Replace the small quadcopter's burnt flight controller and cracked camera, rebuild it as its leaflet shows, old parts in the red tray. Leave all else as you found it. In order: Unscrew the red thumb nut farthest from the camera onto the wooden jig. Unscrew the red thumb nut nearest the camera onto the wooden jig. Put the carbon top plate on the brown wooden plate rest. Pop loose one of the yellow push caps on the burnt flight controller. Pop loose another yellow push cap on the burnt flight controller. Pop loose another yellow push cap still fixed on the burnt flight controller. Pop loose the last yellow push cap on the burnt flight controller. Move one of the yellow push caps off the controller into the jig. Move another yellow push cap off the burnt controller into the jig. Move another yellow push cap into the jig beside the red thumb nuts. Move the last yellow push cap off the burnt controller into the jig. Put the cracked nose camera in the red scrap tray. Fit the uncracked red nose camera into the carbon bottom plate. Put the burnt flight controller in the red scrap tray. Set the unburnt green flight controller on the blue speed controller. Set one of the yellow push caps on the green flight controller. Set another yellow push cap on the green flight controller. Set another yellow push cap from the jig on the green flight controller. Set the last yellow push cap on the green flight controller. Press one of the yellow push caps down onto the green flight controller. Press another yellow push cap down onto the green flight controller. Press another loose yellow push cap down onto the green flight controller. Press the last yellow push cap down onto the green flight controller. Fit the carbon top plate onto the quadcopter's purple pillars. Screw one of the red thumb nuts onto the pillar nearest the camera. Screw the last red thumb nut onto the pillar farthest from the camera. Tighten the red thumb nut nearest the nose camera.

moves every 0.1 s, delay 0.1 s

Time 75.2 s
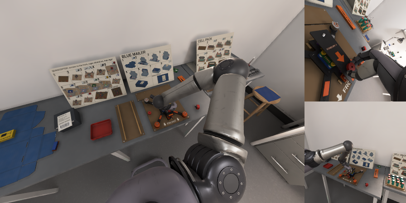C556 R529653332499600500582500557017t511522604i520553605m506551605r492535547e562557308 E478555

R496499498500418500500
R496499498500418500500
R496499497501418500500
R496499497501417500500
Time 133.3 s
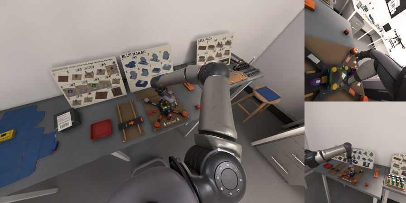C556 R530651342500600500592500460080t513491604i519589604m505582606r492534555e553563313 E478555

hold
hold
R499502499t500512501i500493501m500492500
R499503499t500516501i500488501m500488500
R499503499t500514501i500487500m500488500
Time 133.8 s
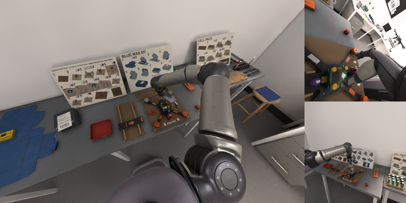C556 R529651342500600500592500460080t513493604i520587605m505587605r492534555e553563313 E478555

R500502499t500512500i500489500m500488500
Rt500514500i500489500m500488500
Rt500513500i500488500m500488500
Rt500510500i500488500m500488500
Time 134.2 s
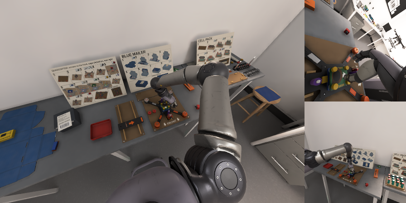C556 R530652342500600500592500460047t513511605i520570606m505571605r492534555e552563313 E478555

Rt500503500i500495500m500493500
R499499499t500503500i500495500m500495500
Rt500502499m500499499
Rt501511497i500493498m500495498r500500499
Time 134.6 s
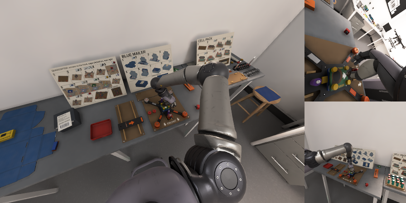C556 R530652342500600500592500460028t513520605i520560606m505560605r492534555e552563313 E478555

R499501499t500501500i500499500m500499500r500500501
R499508499t501507498i500496499m500496499r500500499
R500514499t500496501i500502501m500500501
R500517499r500500501
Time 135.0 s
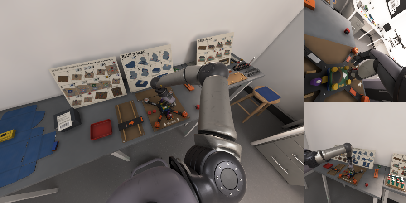C556 R529653342500600500592500460018t513525603i520556605m505557604r492534555e552564313 E478555

R500515499t499500501i500497500m500497501r500500501
Ri500495500m500496500
R499505499t500504500i500495500m500495500
Rt500503500i500496500m500495500
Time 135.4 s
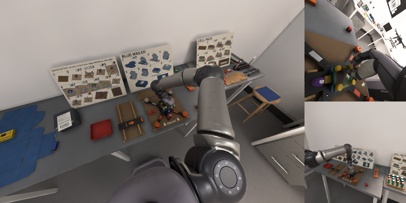C556 R530658342500600500592500460016t512525604i520553605m505554605r492534555e551566314 E478555

Rt500503500i500496500m500495500
Rt500503500m500497500
Rt500501500i500499500m500499500
Rt501505498i499497498m500498498r500500499
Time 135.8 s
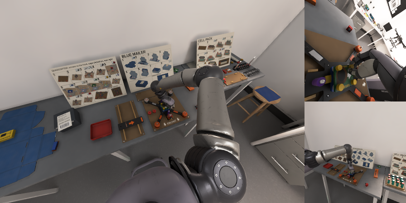C556 R530658342500600500592500460008t513528604i520549606m505549605r492534555e550567314 E478555

Rt501510496i499494497m500495497r500500497
Rt501512496m500495497
Ri499494498r500500498
Rr500500498
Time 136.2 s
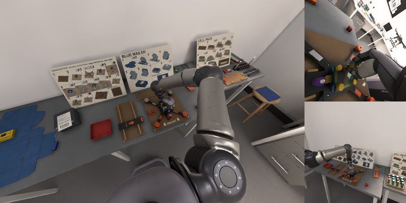C556 R529658342500600500592500460005t512530603i520549605m505547604r492534553e550567314 E478555

Ri498493498r500500498
Rt502507498i499494498m500497499r500500498
Rt502505499i499495499m500498500r500500498
Rr500500498
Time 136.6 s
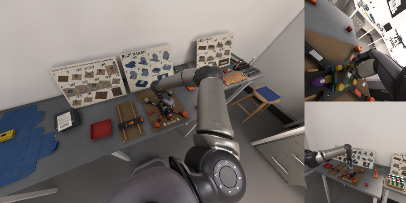C556 R529658342500600500592500460005t512531603i520549605m505547604r492534551e550567314 E478555

Rt501507498i499495498m500497499r500500498
R500498499t501508498i499494498r500501498
R500494499
R501491500
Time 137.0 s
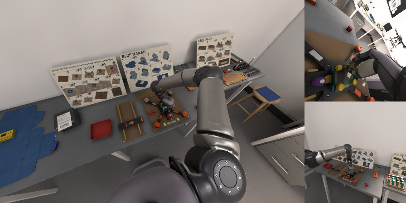C556 R530658342500600500592500460005t512530604i520548605m506547604r492534548e550567314 E478555

R504488501
R510489502r500501499
R521491505
R532497508
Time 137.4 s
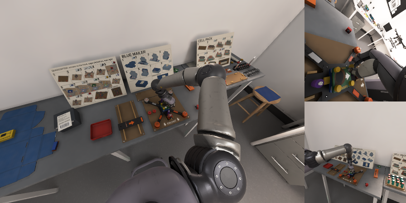C556 R531655343500600500592500460005t512530604i520548605m506547604r492535547e552565314 E478555

R540507510
R540518511
R530527508
R518532504t502509497m499497499
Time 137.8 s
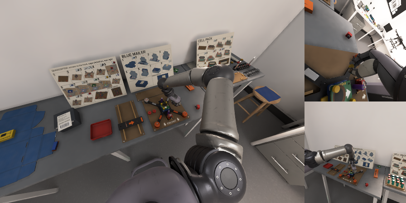C556 R541657346500600500592500460005t512530604i520548605m506547604r492536547e558566312 E478555

R508529501
R503522500t502506498i499496499m500498500
R501513500t500501500i500499500m501500500
Rt500498500i500501500m501501500
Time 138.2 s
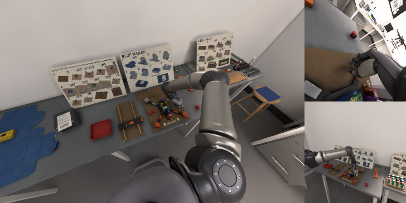C556 R546666347500600500592500460005t512530604i520549605m505547605r492536547e557571313 E478555

Rt500497500i500502499m500503499
R499500499t500497500i500503500m500504500
Rt500495500i500506500m500506500r500500501
Rt500495500i500506500m500507500r500499504
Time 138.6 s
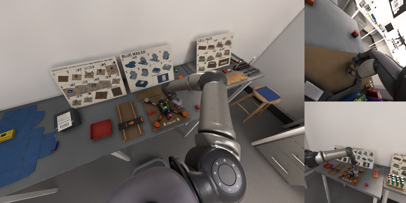C556 R546667347500600500592500460010t512527604i521551605m506550604r492536547e556572313 E478555

Rt500496500m500505500r500498505
Ri499502500r500498506
Rm500501501
Rr500500503
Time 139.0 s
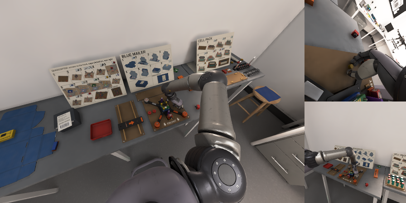C556 R546668347500600500592500460021t512522604i520557605m506556605r492534552e556572313 E478555

Rr500500502
hold
hold
R499490499
R499479499
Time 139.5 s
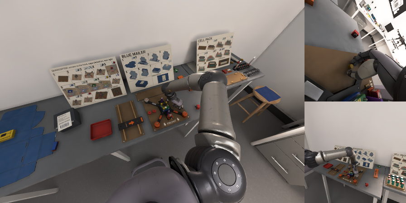C556 R546667347500600500592500460022t512522604i520557605m506557605r492534555e556572313 E478555

R498464499500497500500
R495456500500490500500
R488459501500473500500
R479468503500455500500
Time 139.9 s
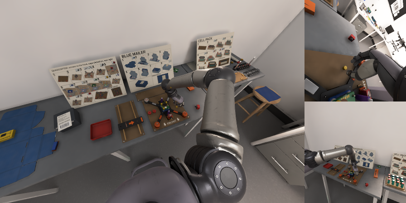C556 R545657347500600500594500465022t512522604i520557605m506557605r492534555e559567312 E478555

R472481504500440499500
R468490505500432499500
R467496505500430500500
R468498505500431500500e510489492
